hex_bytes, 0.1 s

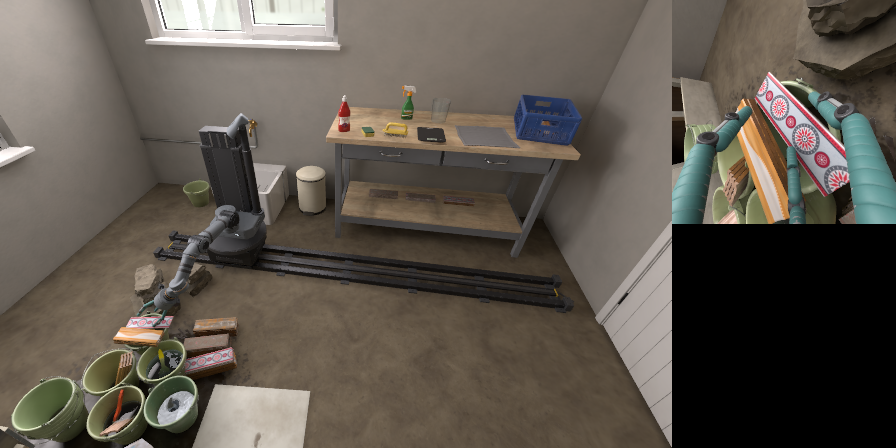R -1017 1480 1094, -70 70 -13, 8 26 96, 98. Base. Camera 1704, 0 61 79, 100 0 0

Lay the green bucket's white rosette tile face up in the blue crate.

8137F77F28008008003C5800800800
